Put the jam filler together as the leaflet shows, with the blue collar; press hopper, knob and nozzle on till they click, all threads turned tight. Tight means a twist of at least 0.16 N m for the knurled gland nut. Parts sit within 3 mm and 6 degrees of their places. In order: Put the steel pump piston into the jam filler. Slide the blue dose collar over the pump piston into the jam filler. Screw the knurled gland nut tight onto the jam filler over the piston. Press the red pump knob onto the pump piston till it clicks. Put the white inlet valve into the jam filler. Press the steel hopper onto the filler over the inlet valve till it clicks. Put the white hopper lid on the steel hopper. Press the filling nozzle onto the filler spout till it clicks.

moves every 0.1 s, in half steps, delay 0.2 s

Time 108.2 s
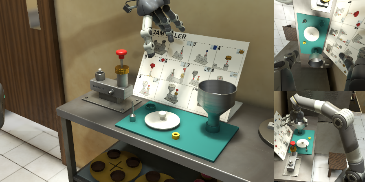C524 R527571497527596492545494589136t500419676i530623658m500578678r470625657e413496478

R592524438494486497500
R584526444497488497500i500504496
R573528450497490497500
R562528459497492497500
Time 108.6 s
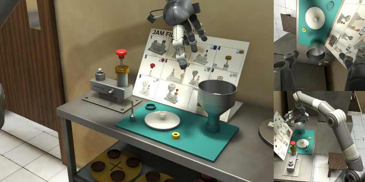C524 R547577484528596492535498594136t500419676i530622659m500578678r470625657e430508475

R550530469498494496500
R536530481498496496500i500503497
R522528488
R513520495i500503497
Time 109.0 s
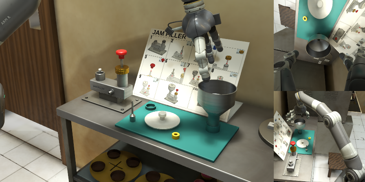C524 R559584476529595492530499595136t500419676i530622660m500578678r470625657e440518472

R506512500
R501506501
R500504500500498500500
R500502500i500503497
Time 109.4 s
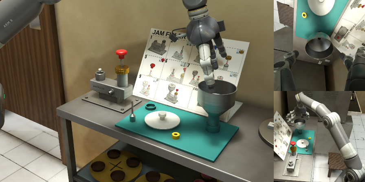C524 R561587475530595492530499595136t500419676i530621660m500578678r470625657e442519472

hold
hold
R503512500i500503497
R506526497
R508532497i500503497
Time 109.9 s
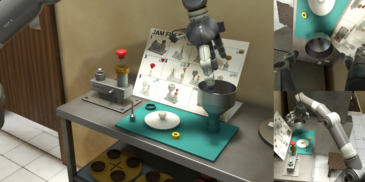C524 R561587475530595492529499596136t500419676i530620661m500578678r470625657e442520472

R508528497i500503497
R506518497i500503497
R503510497501502499500i500503497
R501506499
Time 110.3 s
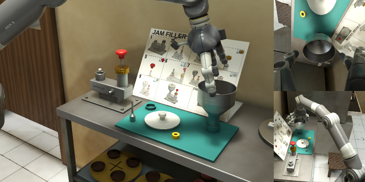C524 R562594475529595492529499596136t500419676i530617663m500578678r470625657e444522472

R500504500i500505496
hold
Ri500506495
Ri500505496
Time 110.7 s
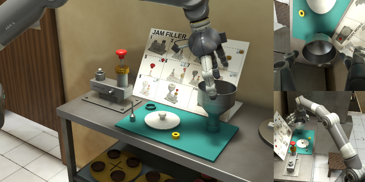C524 R563595474530595492530498595136t500419676i530618663m500578678r470625657e444522471

Ri500504496
R501502499t500505500m500496500
R504514498m500495500
R510526498499498501500m500495500
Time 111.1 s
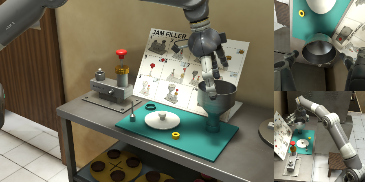C524 R563595474530595492530498595136t500420676i530623658m500578678r470625657e444522471

R510524498t500503500m500495500
R504514498m500495500
R501506499t500502500m500495500
R500502500t500503500m500495500
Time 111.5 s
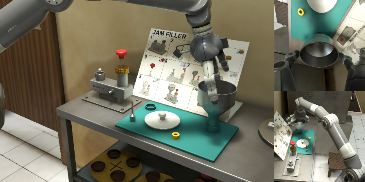C524 R564600474529595492529499596124t500425676i530624657m500571678r470625657e446525471

Rt500504500m500494500
Rt500504500m500499500
Rt500504501i500500501m500491501r500499501
Rt500515502i500495505m500473501r500494505
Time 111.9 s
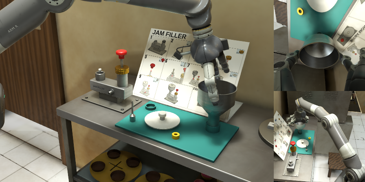C524 R564600474529595492529499596117t500428676i530624657m500568678r470625657e446525471

Rt500526501i500493506m500457497r500493506
Rt500530500i500491508m500453495r500492506
Rt500532500i500492506m500453494r500492506
Ri500492506r500492506
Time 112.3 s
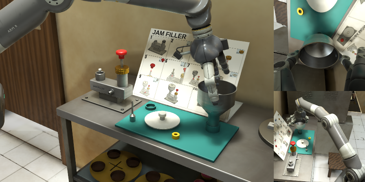C524 R564600474529595492529499596113t500429676i530618663m500565678r470618662e446525471

Ri500492506r500492505
Ri500492505r500492505
R500496500i500495503r500492505
R500484500r500492505
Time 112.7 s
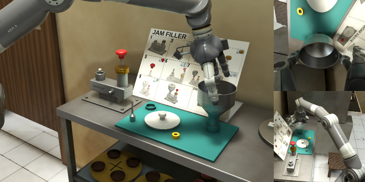C524 R564600474529595492529499596113t500429676i530608670m500565678r470608669e446525471

R497466500i500496502r500492504
R480450498r500493503
R459442498i500496502r500494503
R431442499i500496502
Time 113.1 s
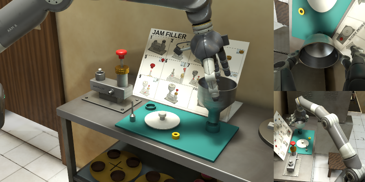C524 R563594474529595492529499596113t500429676i530603673m500565678r470598675e444522471

R407448504500498500500
R391454509i500496502
R386458515499498501500
R385462525499496501500
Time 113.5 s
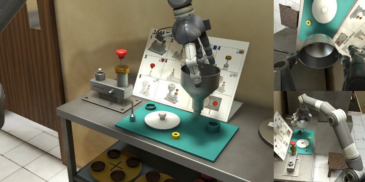C524 R544583474531595492528499596113t500429676i530599675m500565678r470595676e425503470

R385464534
R386464542500498503500i500498500
R389466548499496504500
R392470556499496504500i500498501
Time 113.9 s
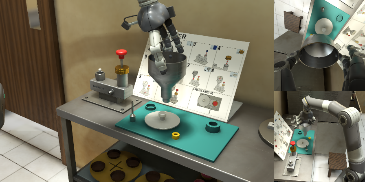C524 R518575481532595493526499597113t500429676i530597676m500565678r470595677e401489470

R397472566
R404474572500498503500
R406474579500496503500
R413478586
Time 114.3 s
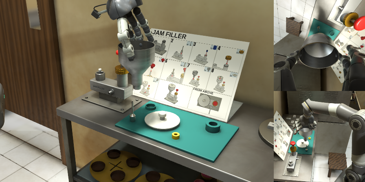C524 R495569495531595493523499597113t500429676i530595676m500565678r470595677e381484469

R418480593500496503500
R425484600
R432488601500498503500
R445494599
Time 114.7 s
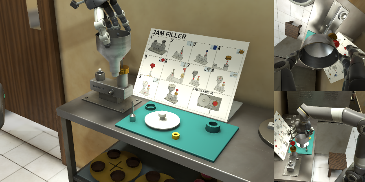C524 R476565515531595494521499598113t500429676i530595677m500565678r470595677e372483468

R453498593499498501500
R464504581
R473508571501498501500
R484514553
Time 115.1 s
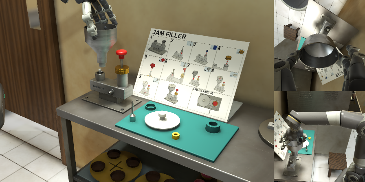C524 R465565535530595493520501598113t500429676i530595677m500565678r470595677e374483472

R489520536501498501500
R494520519
R499514504
R500506500
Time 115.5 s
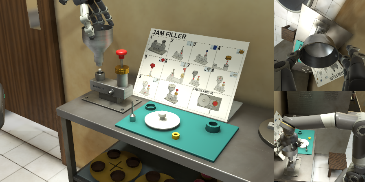C524 R462569544530595494519500598113t500429676i530595677m500565678r470595677e378484475

R500502500
R500500500
hold
hold
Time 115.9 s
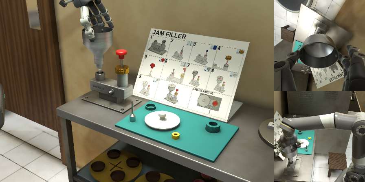C524 R462570544530595494519500598113t500429676i530595677m500565678r470595677e379484475

R499498499501500499500
hold
R497500497501498499500
R500506497
R501508499501500499500
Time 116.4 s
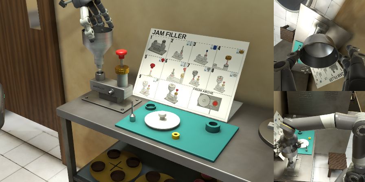C524 R462570544530595495519499598113t500429676i530595677m500565678r470595677e377484475

R500508500
R499508499
R500508500
R500510500
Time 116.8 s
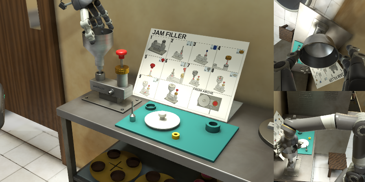C524 R462572544531595496518498598113t500429676i530595677m500565678r470595677e377484474

R500510500
R499508499
R499508499
R500510500
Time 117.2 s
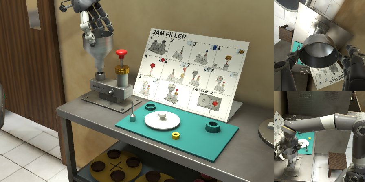C524 R462575544531595496518498598113t500429676i530595677m500565678r470595677e378484475

R500510500
R500508500
R500508500
R500508500
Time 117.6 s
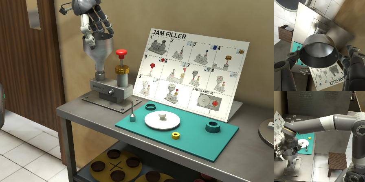C524 R462577544531595496518498598113t500429676i530595677m500565678r470595677e379484475

hold
hold
hold
R500500500
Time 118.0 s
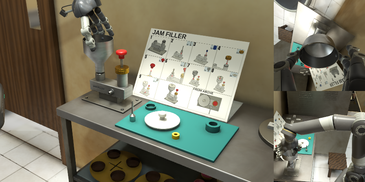C524 R462579544531595496518498598113t500429676i530595677m500565678r470595677e379484475

R500504500
R499508499
R499510499
R500508500
R500512500
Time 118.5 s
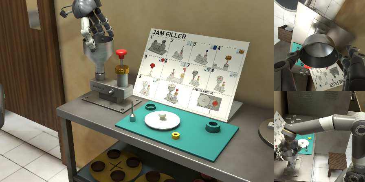C524 R462580544531595496518498598113t500429676i530595677m500565678r470595677e379484476

R500516500
R500520500
R500524500
R500528500
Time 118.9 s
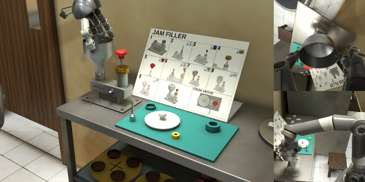C524 R462580544532595496518499598113t500429676i530595677m500565678r470595677e380484476

R500528500
hold
hold
R500514500
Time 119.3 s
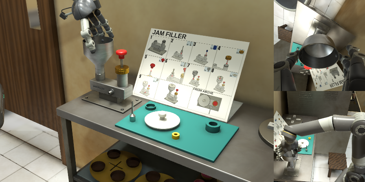C524 R462581544532595495518499598113t500429676i530595677m500565678r470595677e380484476

R500504497
R500498497
R499494499
R499492499
hold
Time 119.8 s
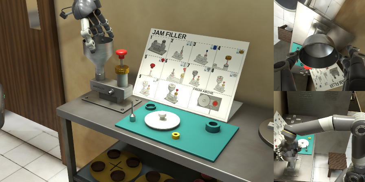C524 R462580544531595496518498598113t500429676i530595677m500565678r470595677e379484476

hold
R500494500t500516501m500476500
R500492500t500499500m500499500
R499482499t500499500m500501500
R500472497t500498500m500502500
R505460491499500501500t500497500m500503500
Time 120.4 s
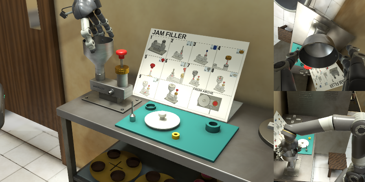C524 R462579544531595496518498598117t500427676i530595677m500566678r470595677e379484475

R518454484500500503500t500491501i500509496m500511500r500509496
R539460463502500504500t500493500i500517491m500511500r500517491
R562472441502500507500t500497500i500517490r500521487
R579488426503500511500i500513491m500502500r500518487
